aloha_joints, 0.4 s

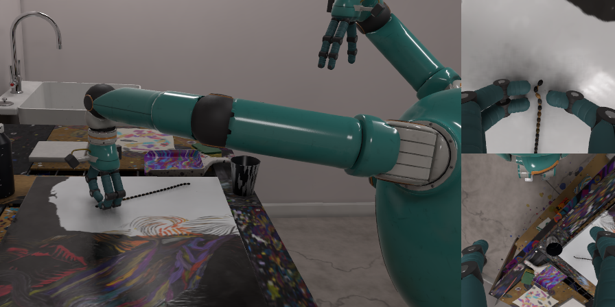R joints 143 41 -53 94 -50 115 -169, 304 -2 1232, 0 0 -100, 0 100 0, 126, tips 0 -75 146, 12 74 147, -12 74 147. L joints 107 63 -89 48 -76 85 -7, 640 413 896, 0 1 -100, 97 -24 -1, 18, tips 0 18 129, 12 -17 131, -12 -17 130. Torso joints 415. Camera -123 1069 1369, 52 -79 -32, -82 -57 7
[1.869, 1.106, -1.553, 0.836, -1.323, 1.475, -0.119, 0.14, 0.000, 0.018, 0.129, 0.012, -0.017, 0.131, -0.012, -0.017, 0.130, 2.499, 0.720, -0.917, 1.636, -0.879, 2.012, -2.943, 1.00, 0.000, -0.075, 0.146, 0.012, 0.074, 0.147, -0.012, 0.074, 0.147, 0.415]

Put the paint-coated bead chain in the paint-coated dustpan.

[1.862, 1.104, -1.551, 0.837, -1.324, 1.468, -0.119, 0.14, 0.000, 0.018, 0.130, 0.012, -0.016, 0.130, -0.012, -0.017, 0.130, 2.499, 0.720, -0.916, 1.636, -0.879, 2.012, -2.943, 1.00, 0.000, -0.075, 0.146, 0.012, 0.074, 0.147, -0.012, 0.074, 0.147, 0.415]
